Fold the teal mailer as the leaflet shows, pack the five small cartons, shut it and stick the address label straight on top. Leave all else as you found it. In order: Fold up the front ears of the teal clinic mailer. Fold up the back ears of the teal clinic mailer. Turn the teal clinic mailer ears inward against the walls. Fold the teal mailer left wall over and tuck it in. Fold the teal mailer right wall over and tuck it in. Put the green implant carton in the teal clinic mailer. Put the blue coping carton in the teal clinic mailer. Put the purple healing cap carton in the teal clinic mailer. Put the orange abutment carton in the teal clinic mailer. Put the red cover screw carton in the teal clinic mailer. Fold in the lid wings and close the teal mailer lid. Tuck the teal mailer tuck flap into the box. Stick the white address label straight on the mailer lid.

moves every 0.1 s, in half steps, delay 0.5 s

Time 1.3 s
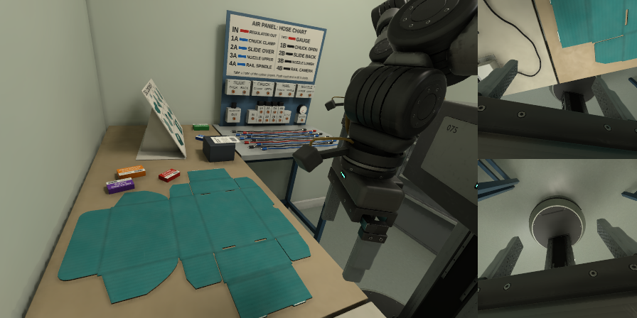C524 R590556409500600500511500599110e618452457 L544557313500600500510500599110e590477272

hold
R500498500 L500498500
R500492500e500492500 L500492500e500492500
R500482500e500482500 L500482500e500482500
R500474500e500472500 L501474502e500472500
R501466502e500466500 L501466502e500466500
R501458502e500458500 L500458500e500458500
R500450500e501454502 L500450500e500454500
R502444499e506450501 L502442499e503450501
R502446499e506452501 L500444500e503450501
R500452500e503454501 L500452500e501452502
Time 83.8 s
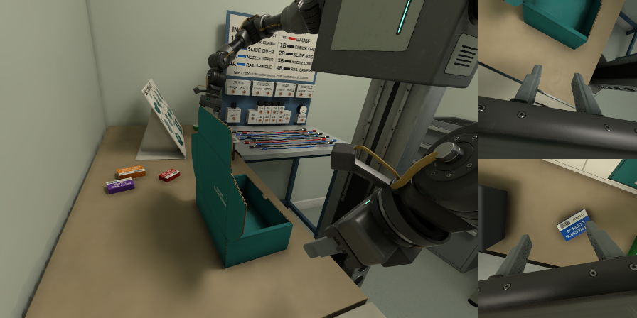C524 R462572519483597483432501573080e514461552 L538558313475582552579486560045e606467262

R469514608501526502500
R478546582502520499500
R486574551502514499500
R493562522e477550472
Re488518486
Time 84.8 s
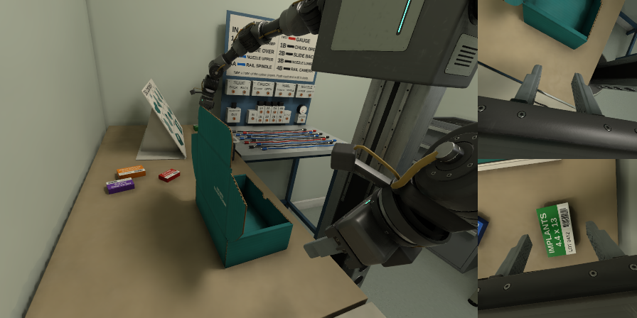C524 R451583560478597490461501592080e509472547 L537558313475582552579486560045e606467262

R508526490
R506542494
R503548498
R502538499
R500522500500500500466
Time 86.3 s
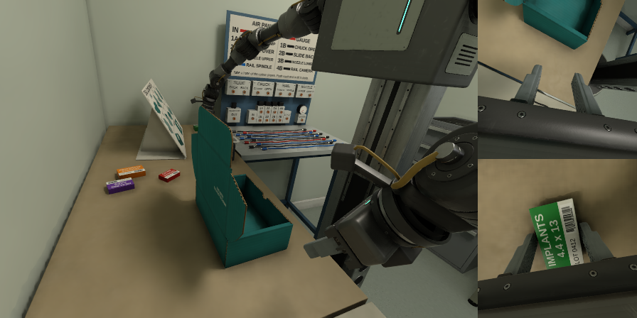C524 R452593559478597491463500593051e508480544 L538558313475582552579486560045e606467262

R501406497
R507394474500494500500
R518410437498484501500
R528444402498476501500
R531472382499470498500
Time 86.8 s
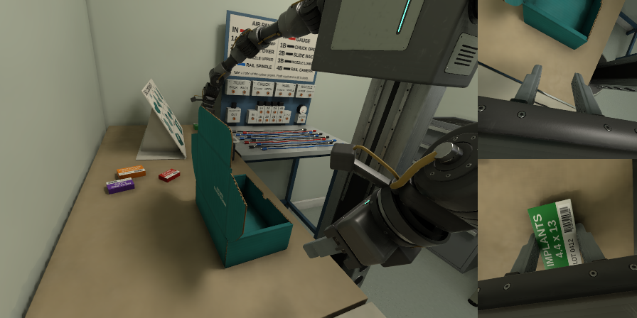C524 R452586559478597491464500593051e509475546 L537558313475582552579486560045e606467262

R534494376499468498500
R536502374499466498500
R536502372497468499500
R536500372499468498500
R538500373500468500500
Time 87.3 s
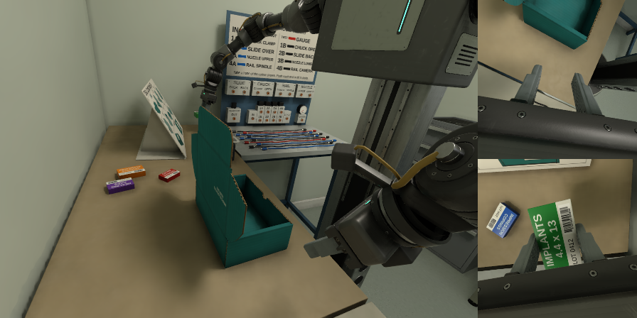C524 R457570542478597489451499587051e516459553 L538558313475582552579486560045e606467262

R538500373500468500500
R539500375500468500500
R535500373499468498500e462538468
R537500376499468498500e453536459
R536500374500468500500e450544451
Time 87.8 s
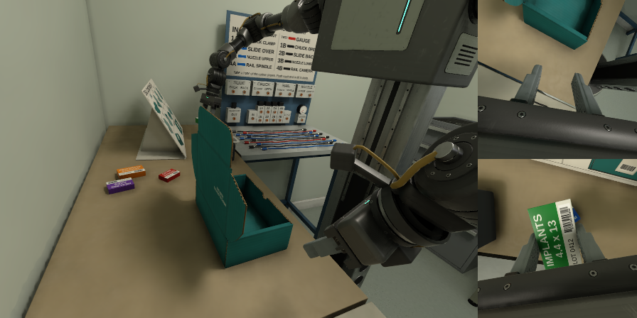C524 R465570511483597483429500570051e513461552 L538558313475582552579486560045e606467262

R538500373500468500500e448548444
R538502373499468498500e445552433
R537500376499468498500e443550423
R537500376500468500500e443548415
R537500376500468500500
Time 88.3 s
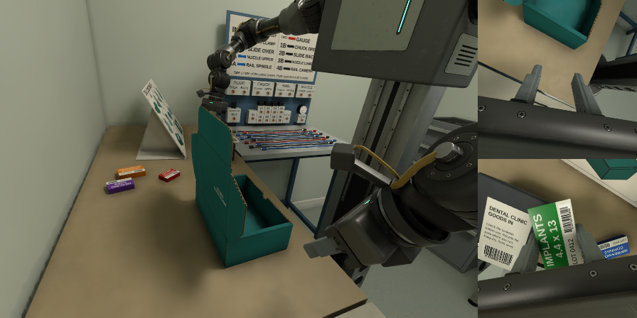C524 R475571478489597479411500546051e504470543 L538558313475582552579486560045e606467262

R537500376500468500500
R538500373500468500500
R538500373500468500500
R537500376500468500500
R538500378500468500500e468522370
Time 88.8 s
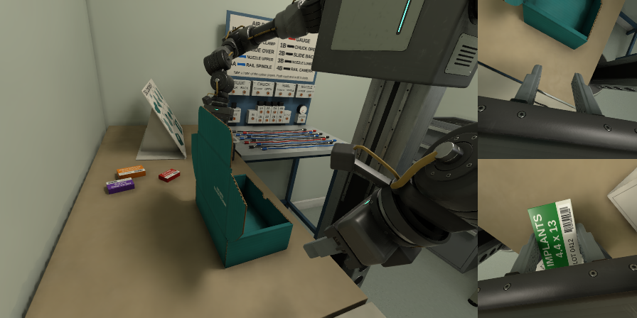C524 R483571450495597476403500523051e490483524 L537558313475582552579486560045e606467262

R538500378500468500500e474516368
R538500378500468500500e483512367
R540500377500468500500
R537498376498468501500
R537498376500468500500
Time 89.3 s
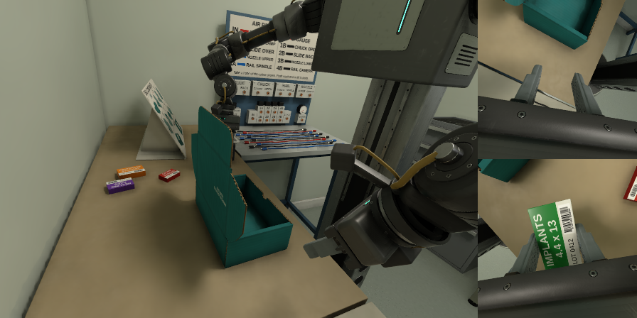C524 R492571419502597476400500495051e479492494 L537558313475582552579486560045e606467262

R537498376500468500500
R529498403498474501500
R517500447498486501500
hold
hold
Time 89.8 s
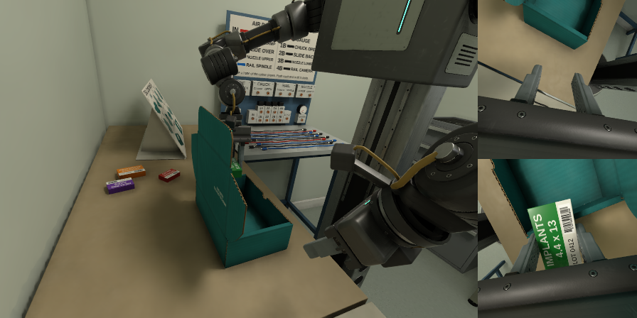C524 R502571386509597478406501466051e478494461 L538558313475582552579486560045e606467262

hold
hold
hold
R503500498
hold
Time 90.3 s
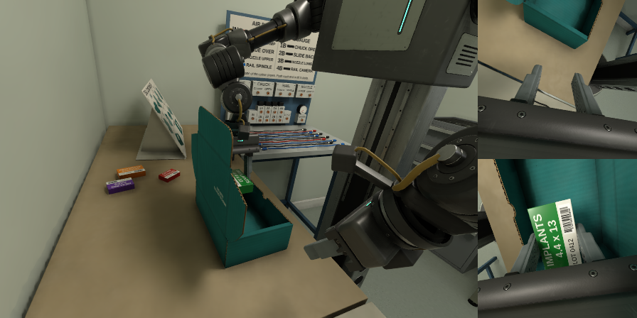C524 R505571376510597478409500458051e481494448 L538558313475582552579486560045e606467262

hold
hold
R500498500
hold
R500504500
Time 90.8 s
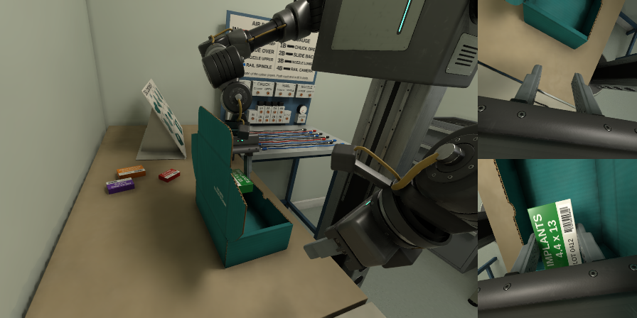C524 R505571376510597478409500458051e481494448 L538558313475582552579486560045e606467262

R498534501
R497566502
R497584502
R495584503
R497566502e516528499
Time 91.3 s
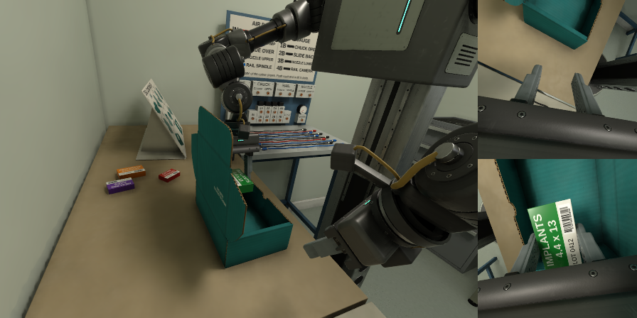C524 R505571376510597478409500458051e481494448 L538558313475582552579486560045e606467262

R498546501500500500510
R500524500
hold
hold
R500490500
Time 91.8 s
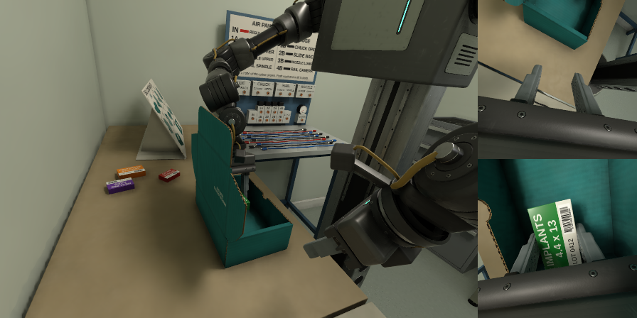C524 R504590376511597478409500458051e486503448 L537558313475582552579486560045e606467262

R500446500
R498400504
R491382526500496500500
R482398556500492500500
R471436592500486500500
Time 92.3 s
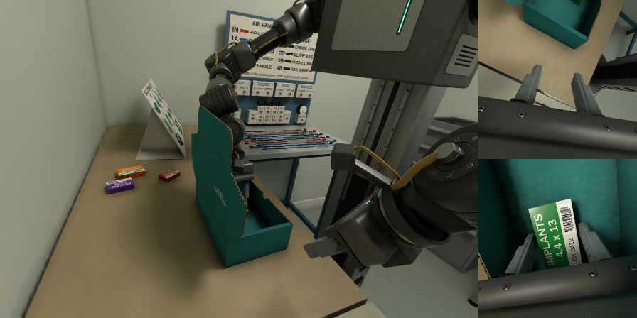C524 R504591376511597478410501457061e486504448 L538558313475582552579486560045e606467262

R462474619500484500509e471468614
R458500634502482499500
R458502634502480499500
R458504634502480499500
R459502632500480500500
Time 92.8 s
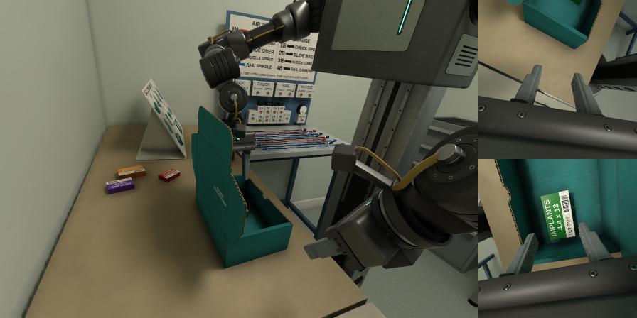C524 R501569385511597478412499453061e478493458 L538558313475582552579486560045e606467262

R459504632500482500500
R460504633500482500500
R460504633502482499500
R458504634502480499500e529460601
R458502634500480500500
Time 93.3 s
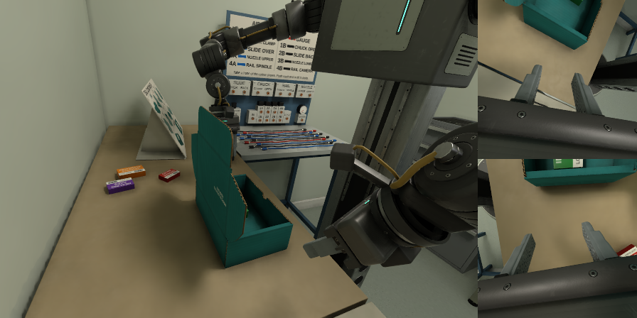C524 R491569418514597481420500440070e476487489 L538558313475582552579486560045e606467262

R459502632500482500500
R460504631500482500500
R459504632500482500500
R460504633500480500500
R459502632500480500500
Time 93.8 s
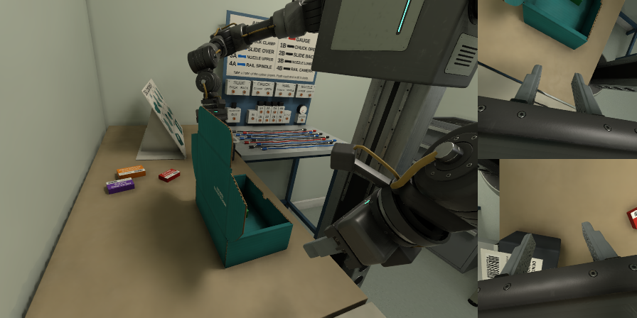C524 R481570451518597483431500427070e483479516 L537558313475582552579486560045e606467262

R459502632503482501500
R458502630503482501500
R458504630500482500500e510484515
R460514626500482500500e502492503
R469548601501486502500
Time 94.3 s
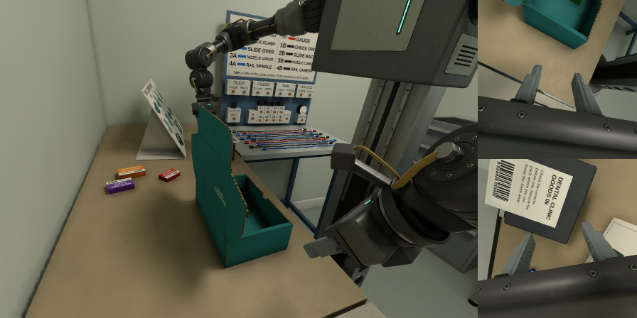C524 R471571483521597486444500417070e492472531 L538558313475582552579486560045e606467262

R480578567501488502500
R491566533
hold
R500504500
hold
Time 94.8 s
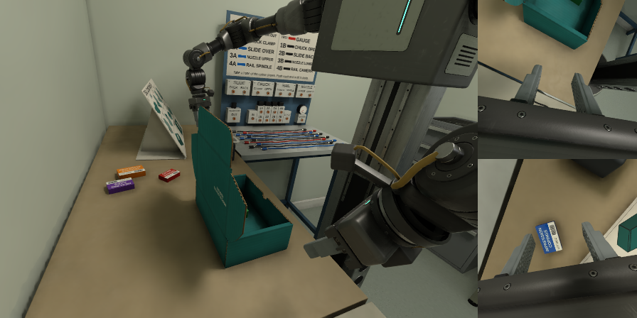C524 R461577515522597489457500410070e494471534 L538558313475582552579486560045e606467262

hold
R503528498
R503554498
R506558498502498499500
R502538499500498500466
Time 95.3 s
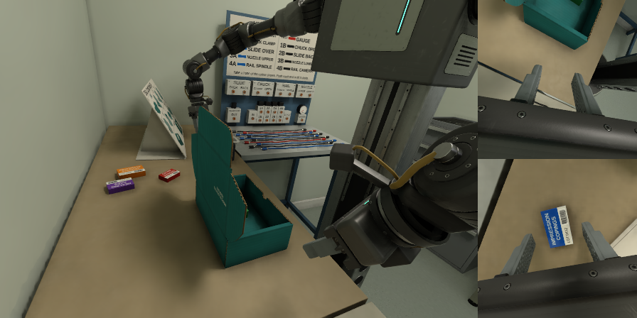C524 R460583518522597490459500409070e492476530 L538558313475582552579486560045e606467262

R502518499
R503506501
hold
hold
hold
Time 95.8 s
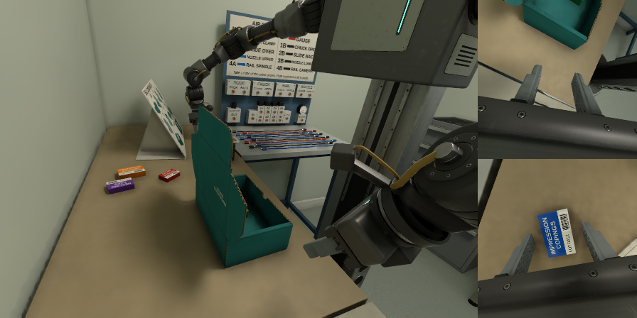C524 R461593518522597490459500409070e491482526 L537558313475582552579486560045e606467262

hold
hold
R502496499
R500482500
R500460500
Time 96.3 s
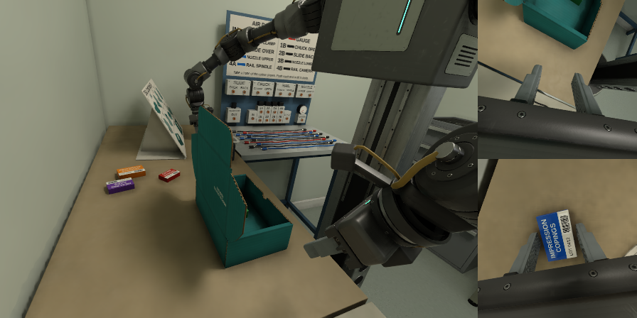C524 R461593518522597490459500409041e491483526 L537558313475582552579486560045e606467262

R501422497
R504394488500502500500
R516400456502506499500
R529426418501510497500
R539464389499514498500
R541486375499516498500
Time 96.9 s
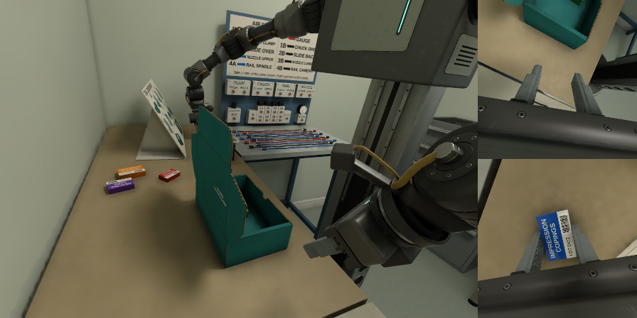C524 R461588518522597490460500409041e492477530 L537558313475582552579486560045e606467262

R544500372499516498500e483508478
R544500372499516498500
R545500373500516500500
R543500374500516500500
R542500373498516501500
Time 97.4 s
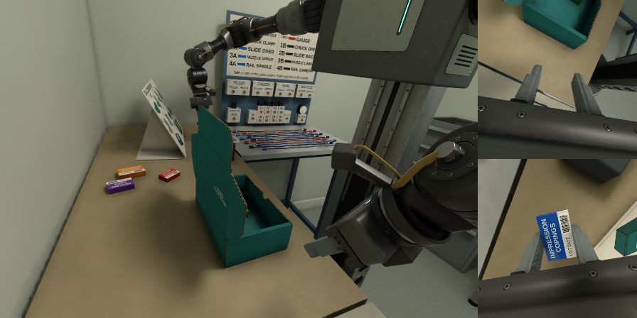C524 R468570498521597489451500413041e495470535 L538558313475582552579486560045e606467262

R542500373497516499500
R544500372499516498500
R543500374500516500500e463532416
R543500374500516500500e463530406
R541500375498516501500e468530403
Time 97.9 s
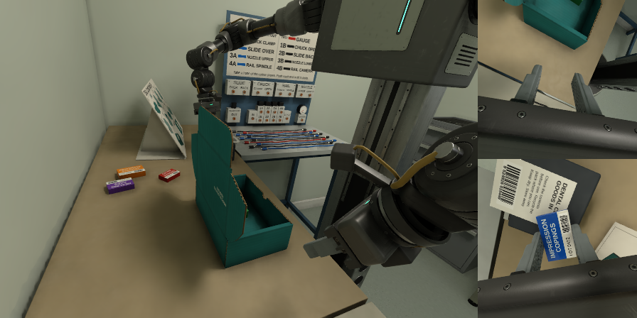C524 R478570467519597486440500420041e488475525 L538558313475582552579486560045e606467262

R543502377500516500500
R544500376500516500500
R543500374500516500500
R543500374498516501500
R542500373498516501500
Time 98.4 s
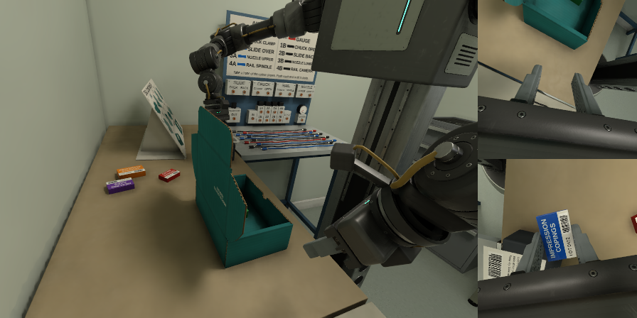C524 R487570439518597483431500428041e479483504 L538558313475582552579486560045e606467262

R543500374500516500500
R543500374500516500500e511512374
R541500375500516500500
R543498374498516501500
R543498374498516501500
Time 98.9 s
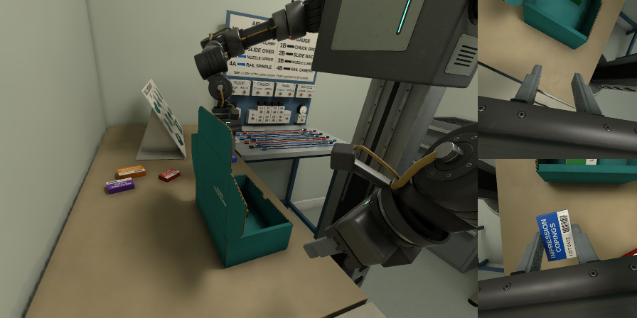C524 R498571408515597481421500438041e476491475 L537558313475582552579486560045e606467262

R544498376498516501500
R541500385500516500500
R527498422
hold
hold
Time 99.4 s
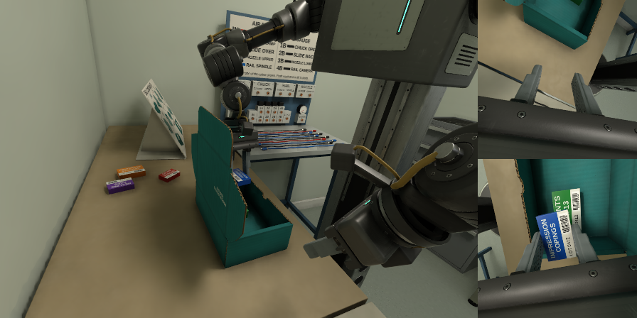C524 R508571376512597479414500450041e482494444 L537558313475582552579486560045e606467262

hold
R499500503
R500518500
R502552499
R501580502
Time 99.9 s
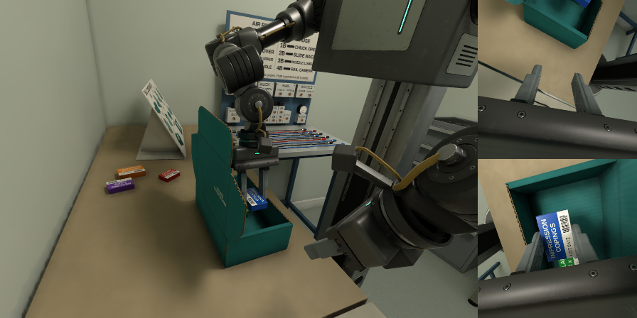C524 R515571357510597478410500457041e489494429 L538558313475582552579486560045e606467262

R499590503
R496580505e521534503
R498560504498502501500e516524502
R498536501498502501510
hold
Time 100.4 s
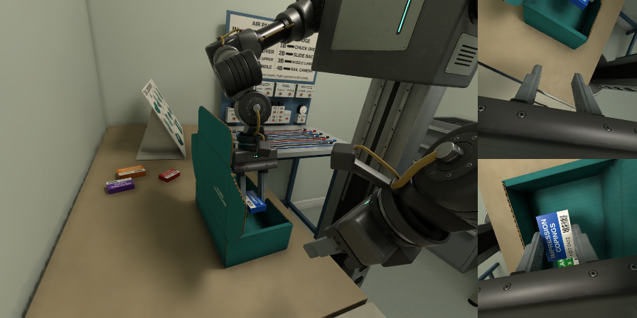C524 R515577357511597478410501457041e491499429 L538558313475582552579486560045e606467262

R500504500
hold
R501472502
R500424500
R492388510500504500500
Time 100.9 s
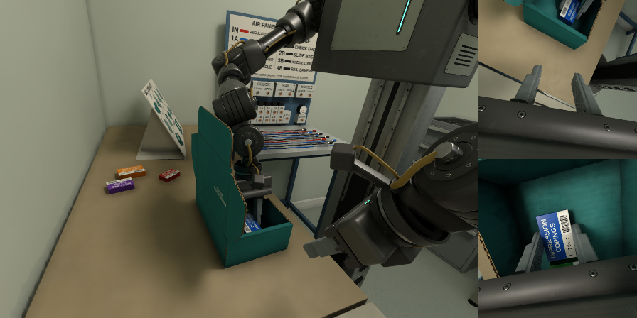C524 R514592358510597478409500458050e495504429 L538558313475582552579486560045e606467262

R482386531498510501500
R469414562496522501500
R452456593493534500500e449488607
R441488617493542500505
R437500625491544501500
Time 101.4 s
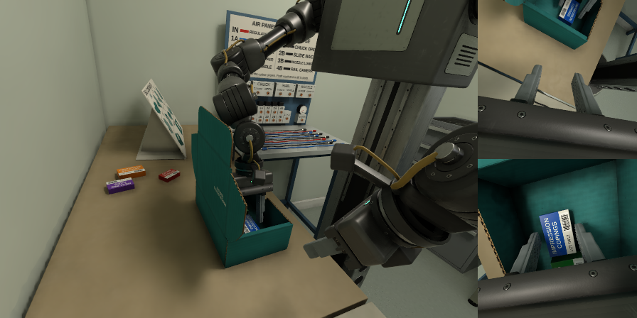C524 R514583358510597477409500458051e490499431 L537558313475582552579486560045e606467262

R439502621491544501500
R438502619491544501500
R431502612491544501500
R417504602489544502500
R398504585489542502500e512482618
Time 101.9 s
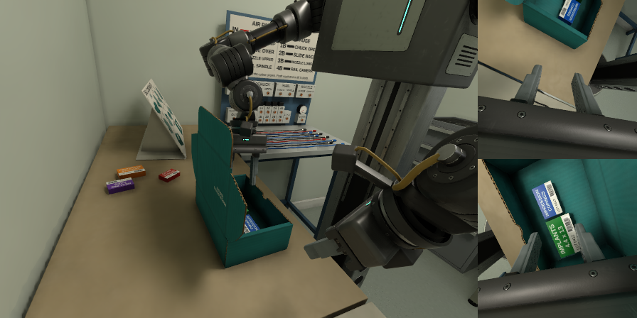C524 R504569377503596471402497481051e480497457 L538558313475582552579486560045e606467262

R384504568492540503500
R374502539492540503500
R369504506492538503500
R367504479492538503500
R371502462492536503500
